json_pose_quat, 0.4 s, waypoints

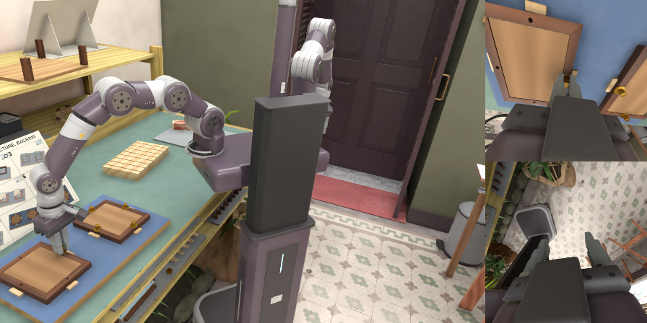R 223 -401 172, 1 -1 -100, -1 -100 1, 71. L -50 658 64, 1 -1 -100, 65 -76 1, 11. Base. Camera -978 587 786, 79 -41 -46, -44 -90 6
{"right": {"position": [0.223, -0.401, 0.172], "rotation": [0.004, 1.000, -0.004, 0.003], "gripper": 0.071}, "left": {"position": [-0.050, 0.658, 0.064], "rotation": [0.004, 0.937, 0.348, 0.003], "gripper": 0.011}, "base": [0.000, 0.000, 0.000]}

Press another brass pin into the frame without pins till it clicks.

{"right": {"position": [0.223, -0.402, 0.172], "rotation": [0.004, 1.000, -0.004, 0.002]}, "left": {"position": [-0.050, 0.655, 0.048], "rotation": [0.006, 0.937, 0.348, 0.003], "gripper": 0.000}}
